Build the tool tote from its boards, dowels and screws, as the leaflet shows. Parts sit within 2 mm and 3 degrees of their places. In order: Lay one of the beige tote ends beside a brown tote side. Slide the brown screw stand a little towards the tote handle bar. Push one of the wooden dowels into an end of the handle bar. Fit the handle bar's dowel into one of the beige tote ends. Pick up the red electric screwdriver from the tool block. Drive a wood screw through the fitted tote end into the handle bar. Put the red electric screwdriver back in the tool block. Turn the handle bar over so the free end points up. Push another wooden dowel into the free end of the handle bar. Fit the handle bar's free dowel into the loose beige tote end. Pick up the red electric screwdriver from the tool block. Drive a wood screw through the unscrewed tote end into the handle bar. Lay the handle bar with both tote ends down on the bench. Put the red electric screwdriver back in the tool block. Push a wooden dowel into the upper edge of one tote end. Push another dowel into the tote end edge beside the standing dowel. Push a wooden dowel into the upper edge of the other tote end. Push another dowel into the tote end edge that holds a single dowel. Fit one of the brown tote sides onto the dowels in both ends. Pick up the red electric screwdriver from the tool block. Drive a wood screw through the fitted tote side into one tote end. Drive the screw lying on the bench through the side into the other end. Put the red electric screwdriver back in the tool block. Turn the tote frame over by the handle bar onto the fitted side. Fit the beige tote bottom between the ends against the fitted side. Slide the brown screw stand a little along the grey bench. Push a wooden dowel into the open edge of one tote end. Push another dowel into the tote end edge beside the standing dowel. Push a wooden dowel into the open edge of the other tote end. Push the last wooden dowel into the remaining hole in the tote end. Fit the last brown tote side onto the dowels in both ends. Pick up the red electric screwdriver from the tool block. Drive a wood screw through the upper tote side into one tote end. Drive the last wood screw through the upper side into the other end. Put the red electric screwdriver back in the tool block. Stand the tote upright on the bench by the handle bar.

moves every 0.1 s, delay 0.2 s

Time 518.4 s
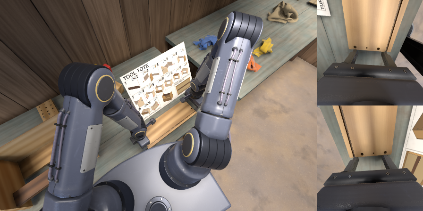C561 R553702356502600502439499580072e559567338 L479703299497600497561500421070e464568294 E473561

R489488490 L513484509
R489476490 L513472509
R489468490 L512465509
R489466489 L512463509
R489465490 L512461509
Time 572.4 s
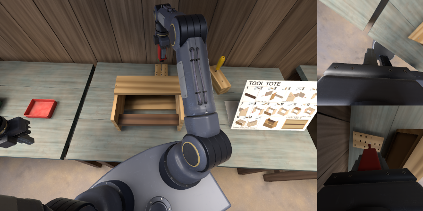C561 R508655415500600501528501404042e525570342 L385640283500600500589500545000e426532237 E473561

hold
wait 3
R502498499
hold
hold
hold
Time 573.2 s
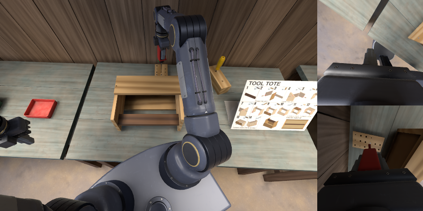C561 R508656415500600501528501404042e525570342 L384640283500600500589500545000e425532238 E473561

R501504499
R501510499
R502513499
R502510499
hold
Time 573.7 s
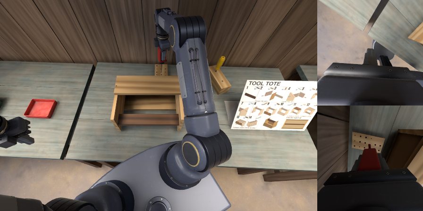C561 R509660415500600501528501404042e524572343 L384640283500600500589500545000e425532237 E473561

R500500498
hold
R500498499
hold
R501500499
R501503499
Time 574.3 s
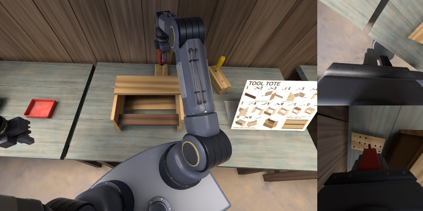C561 R509661415500600501528501404042e525572343 L384640283500600500589500545000e425532237 E473561

R501504499
R500503499500499500500
R500502499500494500500
R500502499500487500500
R500502499500478500500
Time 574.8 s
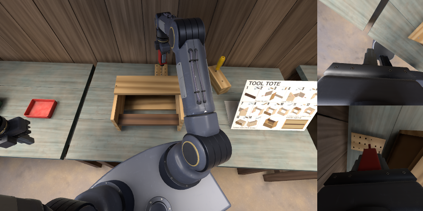C561 R509663415500600501531501405042e525573344 L384640283500600500589500545000e425532238 E473561

R500502499500471500500
R500502499500464500500
R500502499500460500500
R500502499500458500500
R500502499500457501500
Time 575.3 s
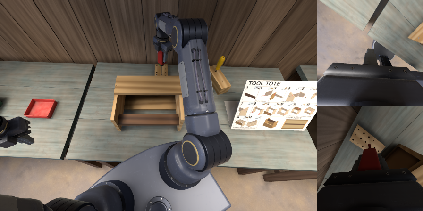C561 R509663416500600501576500435042e527574345 L384640283500600500589500545000e425532238 E473561

R501502500499458501500
R501502500500460500500
R501501500501464500500
R501501499501471500500
R501500500500479500500
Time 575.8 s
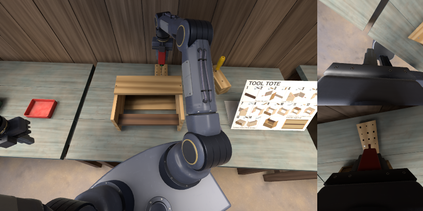C561 R508663416499600500600501502042e531575346 L384640283500600500589500545000e425532238 E473561

R501499500500487499500e504504502
R501499499501493499500
hold
R501497499
R501495500
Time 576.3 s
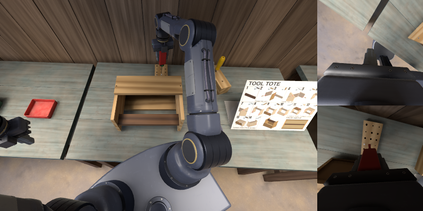C561 R508664416499600500597501525042e533576346 L384640283500600500589500545000e425532238 E473561

R501493499
R500492499
R500490499
R500489499
R500488499
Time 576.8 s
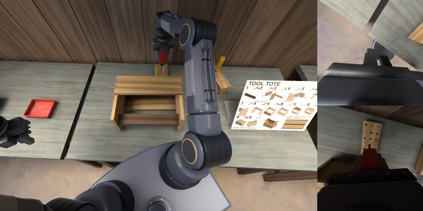C561 R509661416500600500597500525042e533575346 L384640283500600500589500545000e425532238 E473561

R500488499
R500488499
R500489498
R500492499
R500496499
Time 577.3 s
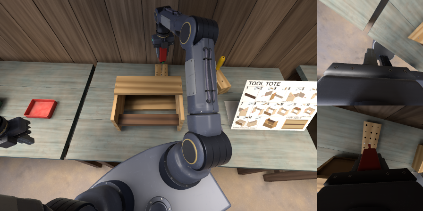C561 R509656416500600500597500525042e533573345 L384640283500600500589500545000e425532238 E473561

hold
hold
hold
R500504498
R500509498
R500512499
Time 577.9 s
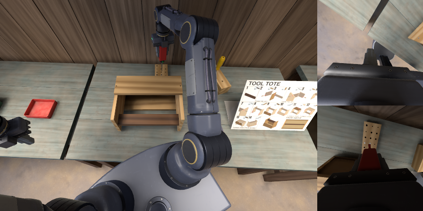C561 R509656416500600500597500525042e533573345 L384640283500600500589500545000e425532238 E473561

R500512499
R500510498
R500506498
R500503499
R500503499500501500500
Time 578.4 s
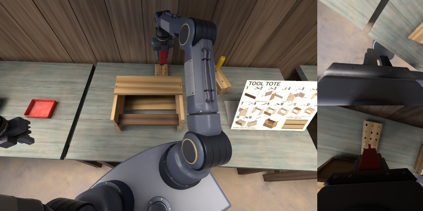C561 R508662415500600500597500525042e533575346 L384640283500600500589500545000e425532238 E473561

R501501499500507500500
R501499499500513500500
R500499499500521500500
R500500499500528500500
R501500498500535500500
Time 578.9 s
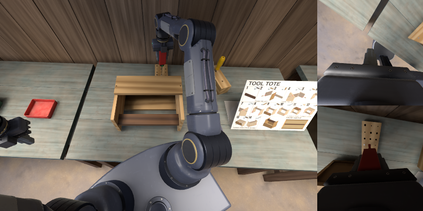C561 R509664416499600500599501511042e532576346 L384640283500600500589500545000e425532238 E473561

R501500498500540500500
R500500498500541500500
R500500499500542500500
R501500499500541500500
R501500498500539500500
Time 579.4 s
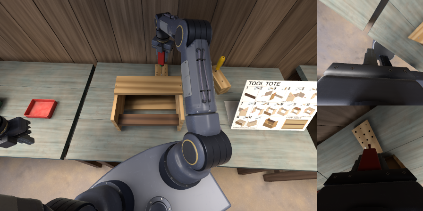C561 R509664416500600500588501452042e529575345 L384640283500600500589500545000e425532238 E473561

R501500498500534500500
R500500499500528500500
R500500499500520500500
R501500499500513500500
R501500499500507500500
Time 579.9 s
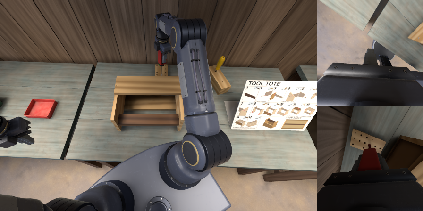C561 R509664415500600500536500407042e525574345 L384640283500600500589500545000e425532238 E473561

hold
R500498499
R501497499
R501496499
R501495499
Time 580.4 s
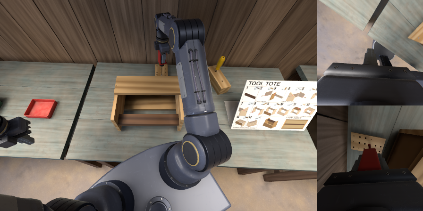C561 R509664415500600500527500404042e525574344 L384640283500600500589500545000e425532238 E473561

R500494499
R500495499
R500495499
R500494499
R500493499
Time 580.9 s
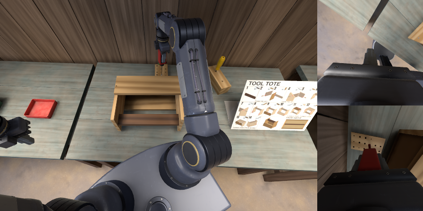C561 R509662415500600500528500404042e525573344 L384640283500600500589500545000e425532238 E473561

R500492499
R501492499
R501492499
R500493499
R500493499
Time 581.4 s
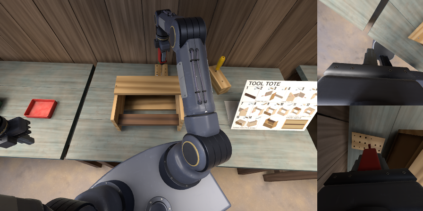C561 R509659415500600500528500404042e525572343 L384640283500600500589500545000e425532238 E473561

R500492499
R500492499
R500493498
R501494498
R501495499
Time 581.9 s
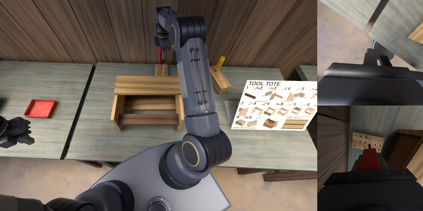C561 R509656415500600500528500404042e525571343 L384640283500600500589500545000e425532238 E473561

hold
hold
hold
hold
R500486498
R499475497501499500500
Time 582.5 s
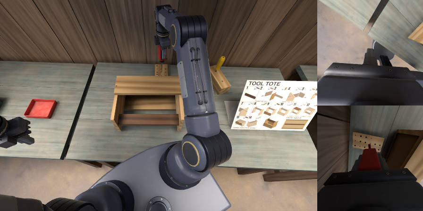C561 R509655415500600500528500404042e525570343 L384640283500600500589500545000e425532238 E473561

R494470494501496500500
R488473488500492500500
R478472481500487500500
R471469474500483500500
R465463468500482500500
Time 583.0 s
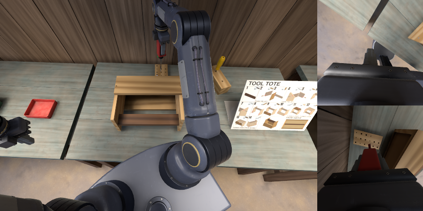C561 R505644412500600501535501407042e525562337 L384640283500600500589500545000e425532238 E473561

R462459466500482500500
R460458465500483500500
R461461466500483500500
R466466469500485500500
R470471472499487500500
